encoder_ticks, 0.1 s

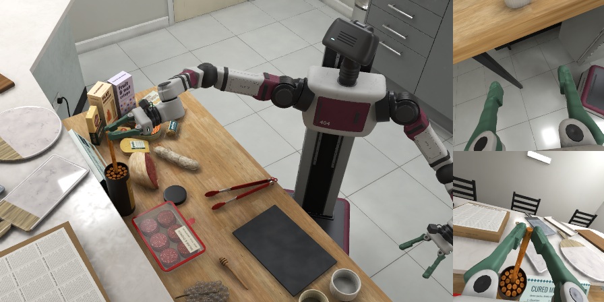R joints 16 99 73 -150 40 59, 487 -702 1152, 67 -74 -4, -74 -67 0, 11. L joints 17 46 71 -90 72 -67, 503 296 799, 44 -62 -65, -80 -60 3, 100. Torso joints 644. Camera 1453 -168 2131, -70 -13 -71, -20 98 2
2233,3173,2884,343,2507,2722,11,2245,2570,2858,1020,2869,1284,100,644

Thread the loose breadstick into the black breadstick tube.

2218,3167,2893,323,2507,2748,9,2245,2570,2858,1020,2869,1284,100,644
